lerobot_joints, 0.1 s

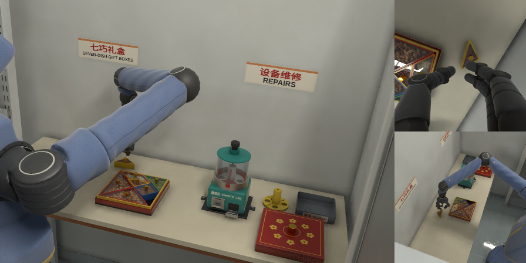R joints 106 15 -111 86 -70 13 133, 864 26 116, 9 5 -100, 87 48 10, 21, tips 0 -22 176, 15 21 178, -15 21 178. Torso joints 646. Base. Camera -620 -935 1012, 84 36 -41, 42 -90 8
{"j1.pos": 106.0, "j2.pos": 14.9, "j3.pos": -110.8, "j4.pos": 85.8, "j5.pos": -70.2, "j6.pos": 12.5, "j7.pos": 132.6, "grip.pos": 14, "thumb_x.pos": 0.0, "thumb_y.pos": -22.2, "thumb_z.pos": 176.3, "index_x.pos": 15.2, "index_y.pos": 20.8, "index_z.pos": 178.0, "middle_x.pos": -15.2, "middle_y.pos": 21.1, "middle_z.pos": 177.7, "t1.pos": 645.5, "forward.pos": 0.0, "left.pos": 0.0, "turn_left.pos": 0.0}

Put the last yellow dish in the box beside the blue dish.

{"j1.pos": 104.7, "j2.pos": 11.9, "j3.pos": -111.0, "j4.pos": 81.3, "j5.pos": -69.5, "j6.pos": 12.4, "j7.pos": 134.5, "grip.pos": 14, "thumb_x.pos": 0.0, "thumb_y.pos": -21.7, "thumb_z.pos": 176.7, "index_x.pos": 15.2, "index_y.pos": 20.7, "index_z.pos": 178.0, "middle_x.pos": -15.2, "middle_y.pos": 21.3, "middle_z.pos": 178.0, "t1.pos": 646.5, "forward.pos": 0.0, "left.pos": 0.0, "turn_left.pos": 0.0}
